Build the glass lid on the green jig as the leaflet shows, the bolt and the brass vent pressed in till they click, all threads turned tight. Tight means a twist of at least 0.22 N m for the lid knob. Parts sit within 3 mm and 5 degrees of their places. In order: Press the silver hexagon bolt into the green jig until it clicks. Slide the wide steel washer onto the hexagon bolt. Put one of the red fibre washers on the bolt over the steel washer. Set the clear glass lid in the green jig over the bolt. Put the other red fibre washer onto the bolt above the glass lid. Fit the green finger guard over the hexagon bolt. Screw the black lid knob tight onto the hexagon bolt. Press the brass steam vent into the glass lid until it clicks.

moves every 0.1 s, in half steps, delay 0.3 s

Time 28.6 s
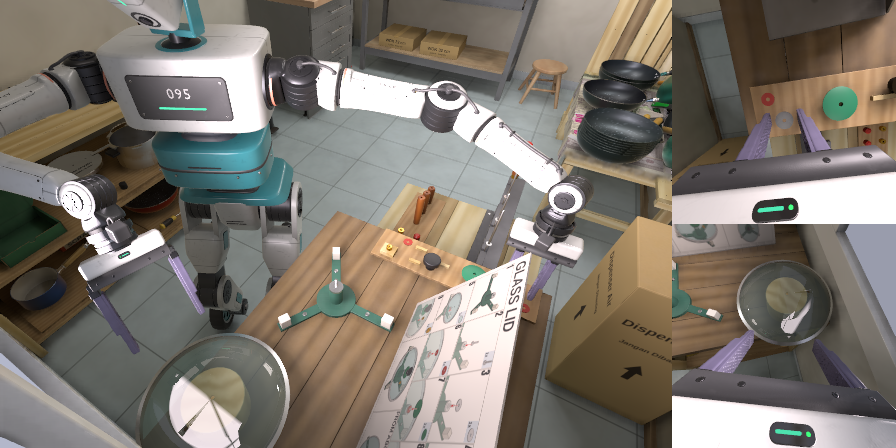C546 R429653329536583457423500436110e333586379 L609678369493599488413500550048e561594428

hold
hold
L500488500
L498468499
R500500500 L492440498
L479424498500498500500
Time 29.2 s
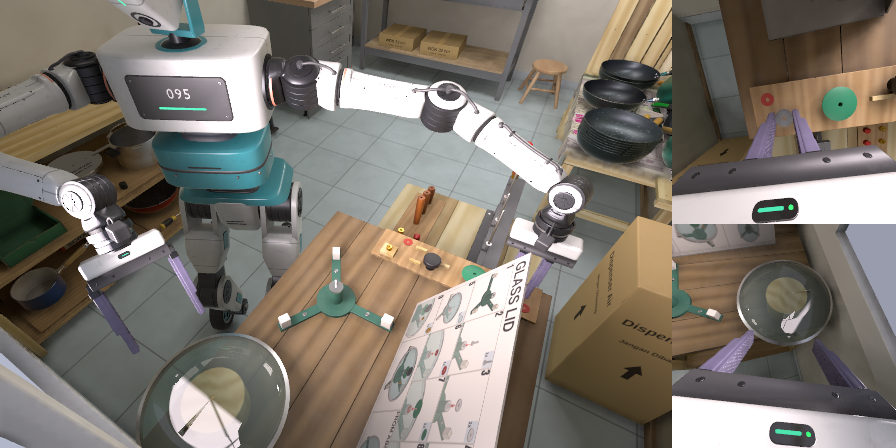C546 R429653329536583457423500436110e333586379 L609677369493599488413500550031e561594428

L448440496500494500500
L418464494499490502500
L403480493501488503500
L396488492501488503500e500492543
L395492491501488503500e501496534
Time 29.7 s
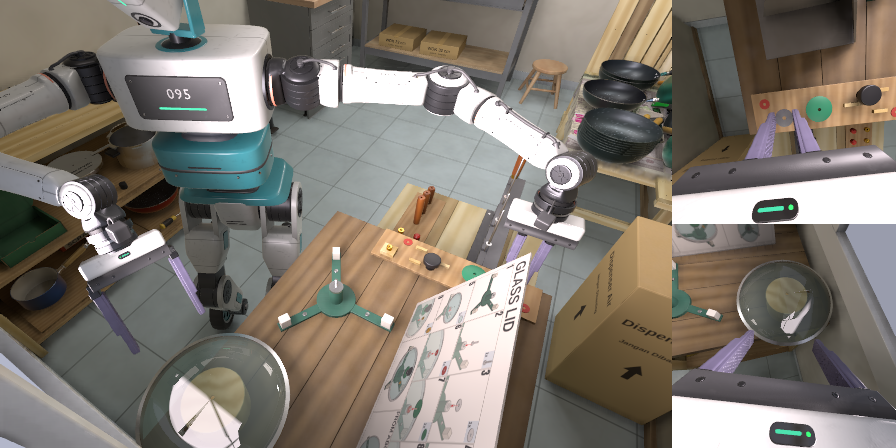C546 R429653329536583457423500436110e334586379 L598662368494599487411501546031e563588440

L396492492501486503500e501498525
L396492492501486503500
L396494492501488503500
L396494492502488501500
L396490492500488500500
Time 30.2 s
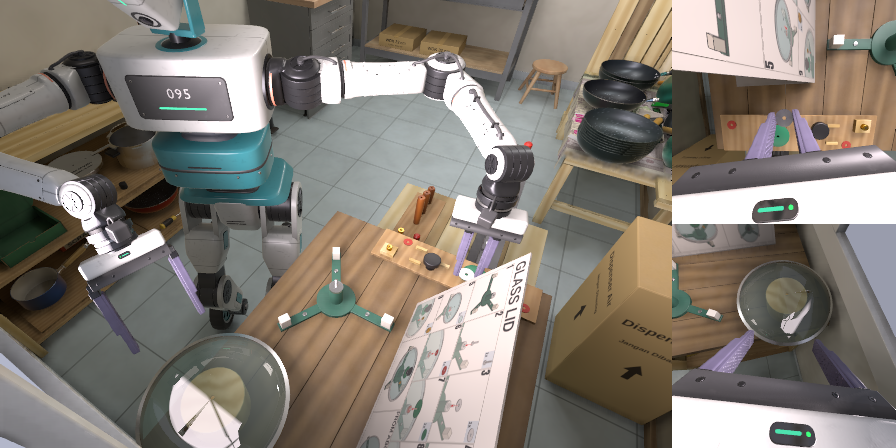C546 R429653329536583457423500436110e334586379 L566659365496599487406500533031e563586449

L396490492499488502500
L396492492501488503500
L396492492501488503500
L397492490499488502500
L398492493502488501500
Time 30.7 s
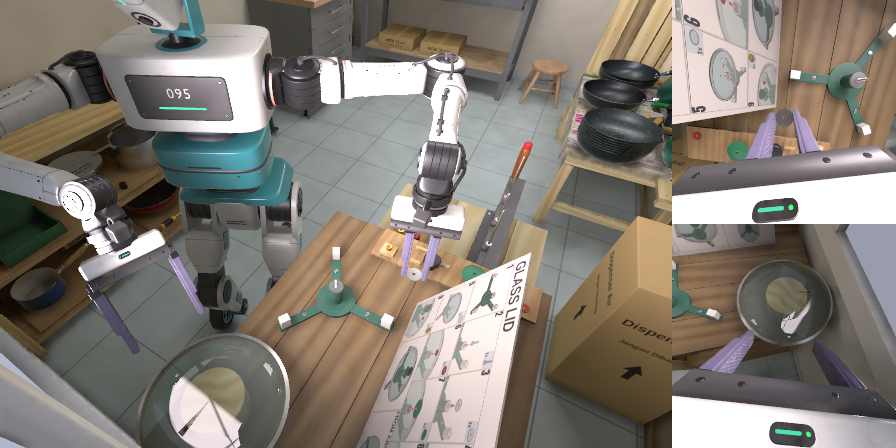C546 R429653329536583457423500436110e334586379 L540657364497599487403501523031e563587445

L399492491502488501500
L406500494499488502500
L420508499499490502500
L448516505501494503500e493504465
L478522509
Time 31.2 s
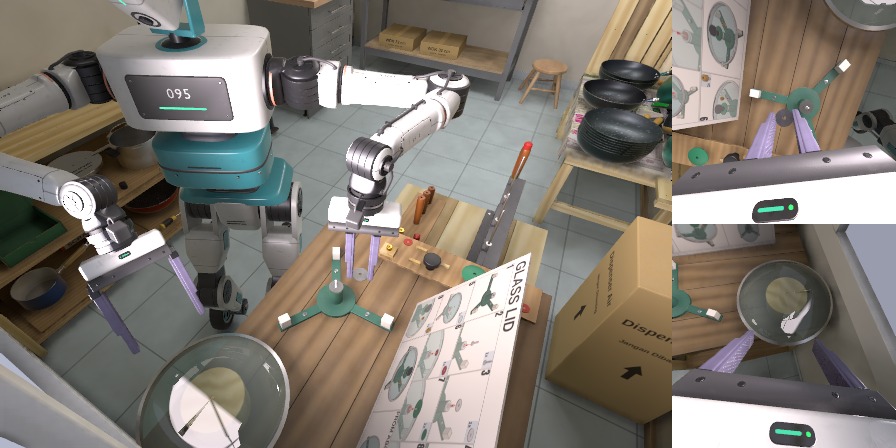C546 R429653329536583457423500436110e334586379 L510656362499599486401500511031e561591429

L495516506
L501506503500500500500
L500500500
hold
hold
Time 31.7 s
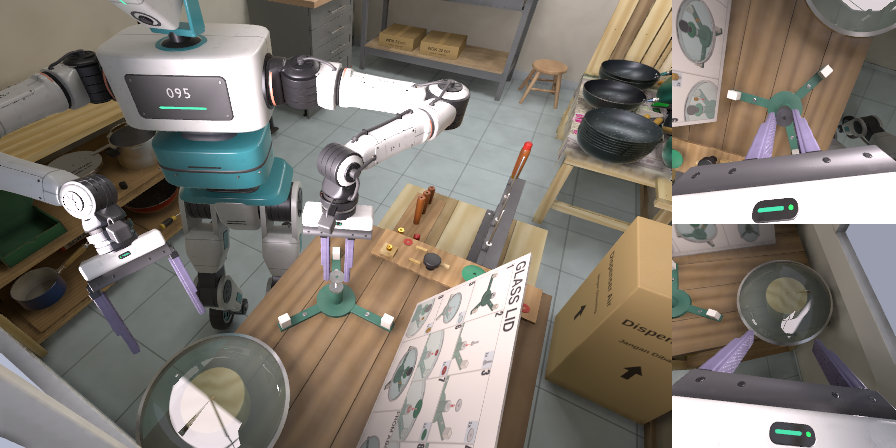C546 R429653329536583457423500436110e334586379 L505659363499599486400500509031e560591424

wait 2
L499502497
L496504494
L498506495
L501510498
L500520500
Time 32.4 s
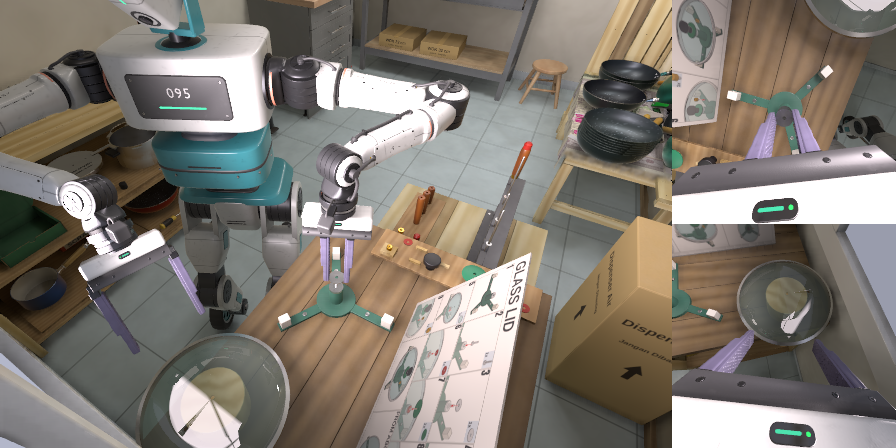C546 R429653329536583457423500436110e333586379 L504659362499599486400500509031e560592423

L500528500
L500526500
L500518500
L500510500
hold
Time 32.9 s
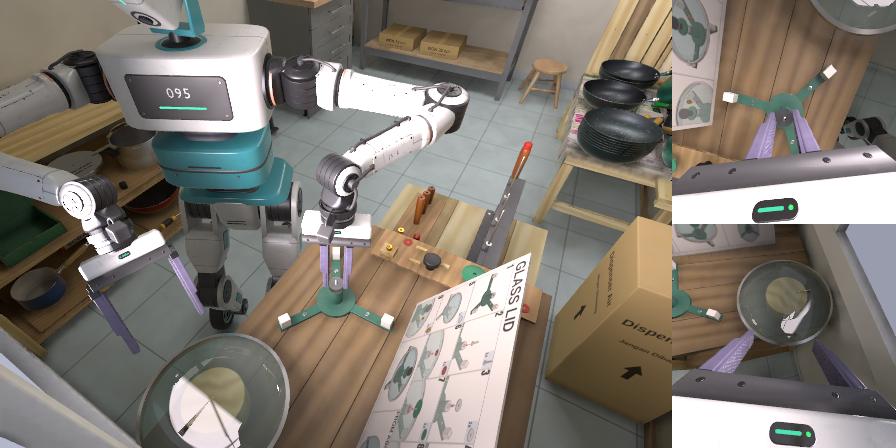C546 R429653329536583457423500436110e333586379 L505665362499599486400500509031e560593423

hold
hold
L500500500500500500512
hold
hold
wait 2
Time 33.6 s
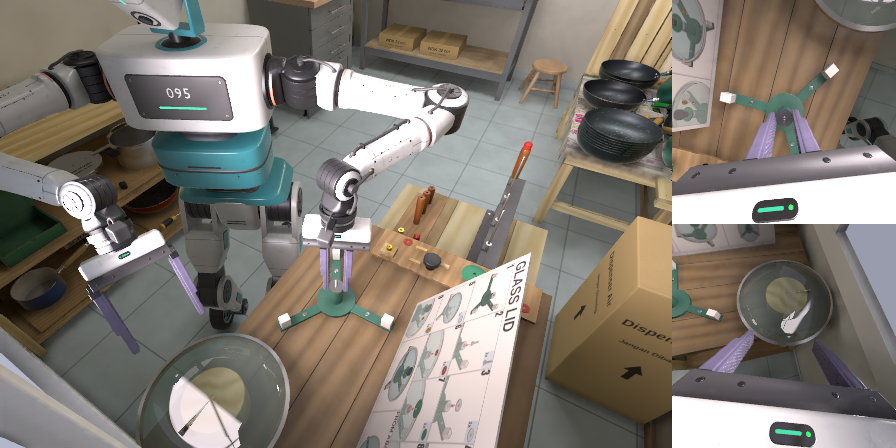C546 R429653329536583457423500436110e334586379 L505666362499599486400500509042e560593423

hold
L500482500
L503464504500502500495
L516448517500512500500
L535444533500528500500
L553468554500546500500
